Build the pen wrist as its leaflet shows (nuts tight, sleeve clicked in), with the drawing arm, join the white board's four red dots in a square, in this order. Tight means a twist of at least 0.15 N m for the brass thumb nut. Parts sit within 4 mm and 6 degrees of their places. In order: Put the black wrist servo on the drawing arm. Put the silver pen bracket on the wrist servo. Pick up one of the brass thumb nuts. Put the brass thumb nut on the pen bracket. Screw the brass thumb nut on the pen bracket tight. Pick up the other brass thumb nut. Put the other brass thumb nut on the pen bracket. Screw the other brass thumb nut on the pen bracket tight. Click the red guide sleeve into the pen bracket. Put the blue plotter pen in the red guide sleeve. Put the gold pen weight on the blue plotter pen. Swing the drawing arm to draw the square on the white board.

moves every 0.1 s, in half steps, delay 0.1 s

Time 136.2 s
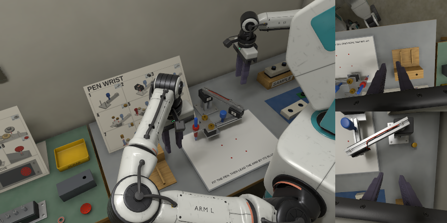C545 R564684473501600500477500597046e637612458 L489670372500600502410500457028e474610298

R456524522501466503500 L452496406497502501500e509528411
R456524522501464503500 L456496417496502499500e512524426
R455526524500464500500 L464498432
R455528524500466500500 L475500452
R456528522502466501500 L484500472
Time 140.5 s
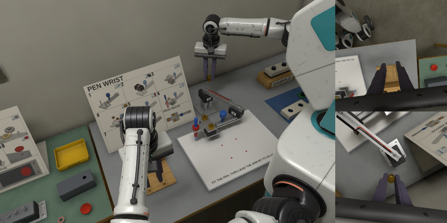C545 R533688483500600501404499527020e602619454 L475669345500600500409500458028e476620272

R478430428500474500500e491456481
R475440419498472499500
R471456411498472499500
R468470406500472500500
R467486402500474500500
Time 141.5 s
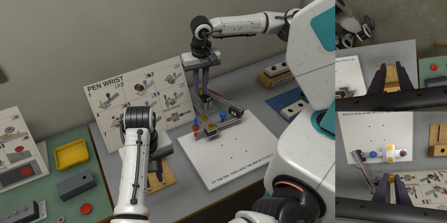C545 R517667435500600501403500477020e592606442 L475669345500600500409500458028e476620272

R476540430498486499500
R482540449499490502500
R492532472499496502500
R497522491
R498512499
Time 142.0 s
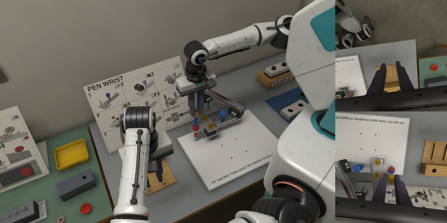C545 R512677418500600501406500466020e584609438 L475669345500600500409500458028e476620272

hold
hold
hold
R502502501
R502504501
R502506501
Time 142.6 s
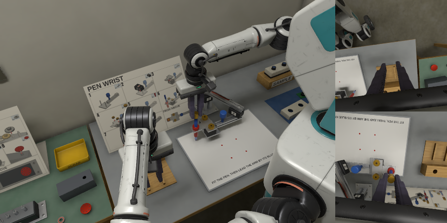C545 R512679418500600501406500466020e584610438 L475669345500600500409500458028e476620272

R502508501
R500510500
R500510500
R500510500
R500508500
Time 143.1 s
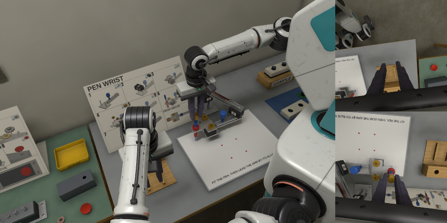C545 R512682418500600500406500466020e584611439 L475669345500600500409500458028e476620272

R500508500
R500510500
R500510500
R500508500
R500508500
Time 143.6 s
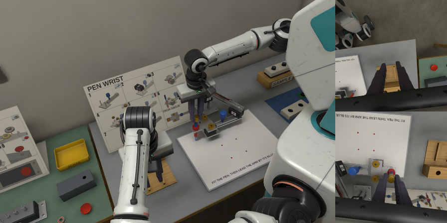C545 R512684418500600500406500466020e584612439 L475669345500600500409500458028e476620272

R500508500
R500508500
hold
hold
R500502500500498500515
hold
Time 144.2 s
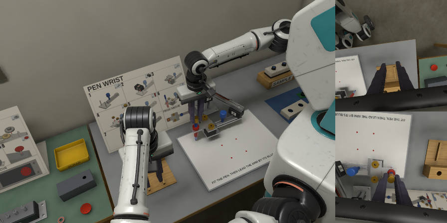C545 R512686418500600500406500466020e584613439 L475669345500600500409500458028e476620272

hold
hold
hold
hold
hold
hold
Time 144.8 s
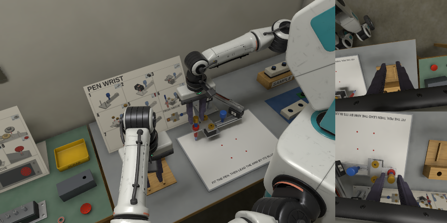C545 R512686418500600500406500465035e584613439 L475669345500600500409500458028e476620272

R500484500
R502470501
R511458505
R526456512500502500514
R556466523
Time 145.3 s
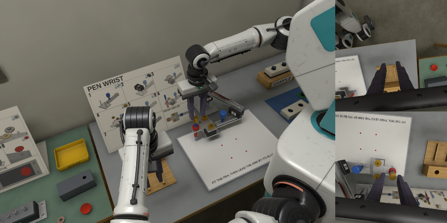C545 R513680418500600501406500465035e585610439 L475669345500600500409500458028e476620272

R582484534e577478543
R593504539
R591520538
R574536531
R554542523
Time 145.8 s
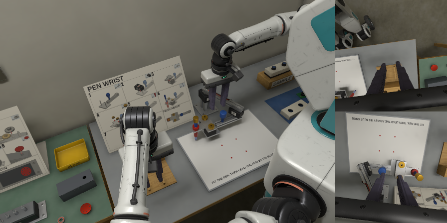C545 R535679428499600501406499466037e605607450 L475669345500600500409500458028e476620272

R528536511
R510526503
R502514501
hold
hold
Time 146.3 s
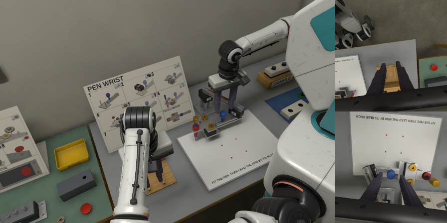C545 R541686430500600500406500466049e612611454 L475669345500600500409500458028e476620272

R500512500
R500524500
R500532500
R500534500500500500484
R500528500
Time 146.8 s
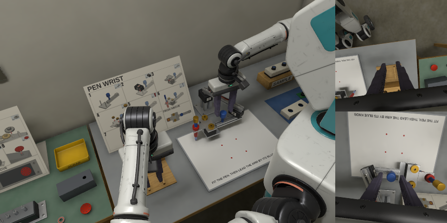C545 R541691430500600500406500466049e611613455 L475669345500600500409500458028e476620272

R500520500
R500510500
hold
hold
R500500500500500500467
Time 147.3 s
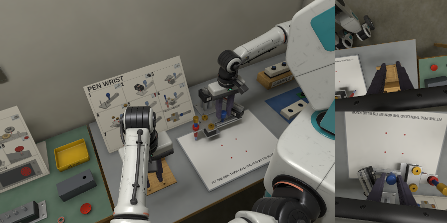C545 R541695430500600500406500466033e611615456 L475669345500600500409500458028e476620272

hold
hold
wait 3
R503500503500498500500
R509500505500494500500e508494500
R517500507500486500500
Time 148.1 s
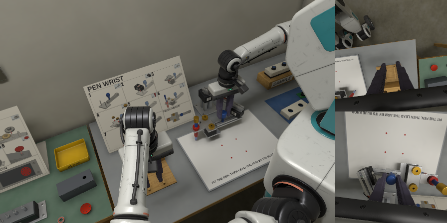C545 R541695430500600500406500465027e611615456 L475669345500600500409500458028e476620272

R522500509500480500500
R526500510500476500500
R526500510500474500500
R526500510500474500500
R524500510500476500500
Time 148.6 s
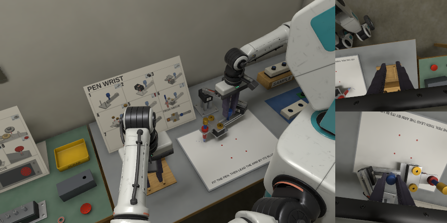C545 R548695433500600500415500447027e617615457 L475669345500600500409500458028e476620272

R524500510500476500500
R522500509500474500500
R522500509500474500500
R521500506500474500500
R519500506500478500500
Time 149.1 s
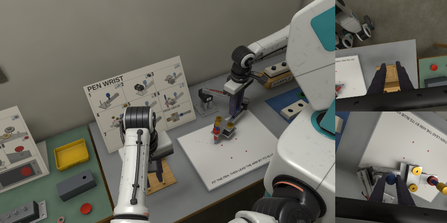C545 R554695435500600500430500429027e624617459 L475669345500600500409500458028e476620272

R515500505500480500500
R511500504500486500500
R506500502500492500500
hold
hold
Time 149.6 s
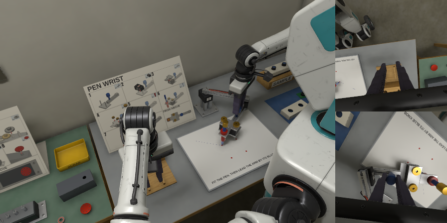C545 R557695436499600500439500421027e628618460 L475669345500600500409500458028e476620272

R500500494
R500500487500496500500
R498500479501490498500e489490496
R499500475499486497500e487490496
R499500470501482498500
R499500468500482500500
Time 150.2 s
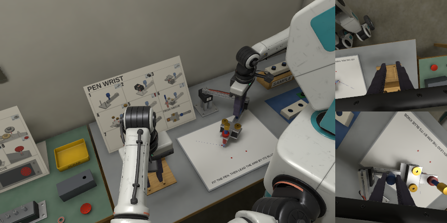C545 R557695433500600500444500417027e627617459 L475669345500600500409500458028e476620272

R497500468500480500500
R497500468500480500500
R497500470498480499500
R496500474498482499500
R496500478500486500500
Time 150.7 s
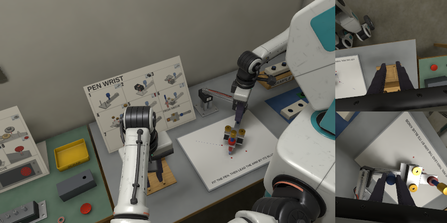C545 R556695426499600501459500409027e623617459 L475669345500600500409500458028e476620272

hold
R501500498500500500500
R506500508
R514500517498500499500
R520500523498496499500
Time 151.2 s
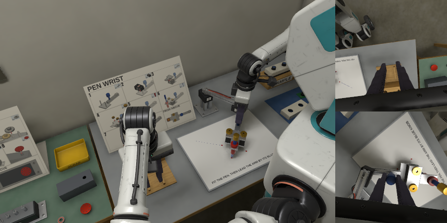C545 R556695424499600500464500407027e622617459 L475669344500600500409500458028e476620272

R521500525500492500500
R521500525500490500500
R521500525500488500500
R522500524500486500500
R519500520500486500500
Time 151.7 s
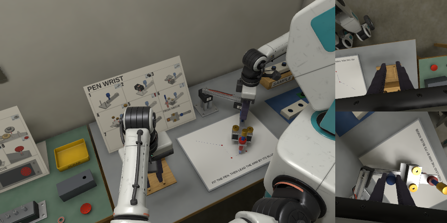C545 R562695429500600500474500403027e631619460 L475669345500600500409500458028e476620272

R516500517500488500500
R511500512500492500500e513494498
R506500508500496500500e507494498
R500500506500502500500
R498500512500510500500
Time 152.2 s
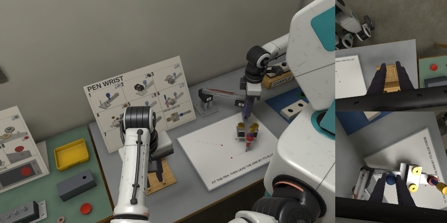C545 R566695433500600500484500401027e636619460 L475669345500600500409500458028e476620272

R497500522500514500500
R499500531500516500500
R500500535502516501500
R497500537502516501500
R496500539502516501500
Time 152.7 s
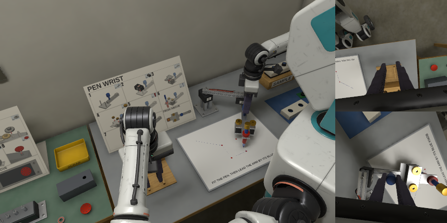C545 R565695438500600500475500403027e637620460 L475669345500600500409500458028e476620272

R496500539502516501500
R495500536502514501500
R496500532502512501500
R497500524502508501500
R497500516502506501500
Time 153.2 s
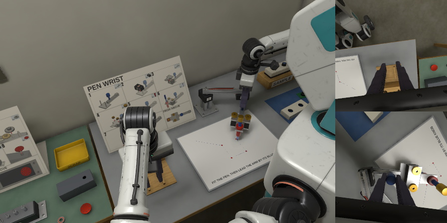C545 R565695446500600500464500407027e638621460 L475669345500600500409500458028e476620272

R497500503
R496500492502504501500
R491500482502510501500
R489500476500514500500
R486500471501516498500
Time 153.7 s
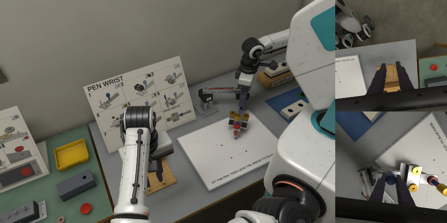C545 R564695447499600500460500408027e637621460 L475669345500600500409500458028e476620272

R483500467501516498500
R481500467500516500500e470486497
R479500466500516500500
R480500469500514500500
R481500473500512500500
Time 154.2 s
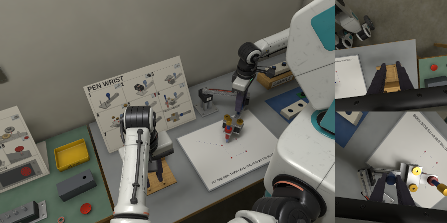C545 R559695439500600501443500418027e631618460 L475669345500600500409500459028e476620272

R486500479
R491500487498502499500
hold
R498500493
R498500493500498500500
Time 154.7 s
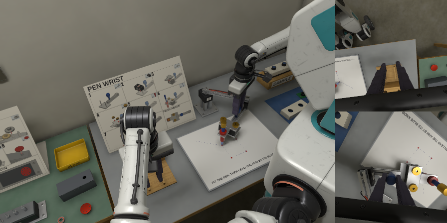C545 R556695436500600500437500422027e627618460 L475669345500600500409500458028e476620272

hold
hold
R500500500500500500500
hold
hold
hold
R500500500500500500524
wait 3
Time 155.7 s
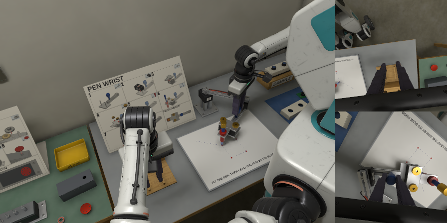C545 R556695435500600500438500422033e627618460 L475669345500600500409500458028e476620272

hold
hold
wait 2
R499488497
R499472496500498500500
R504452495
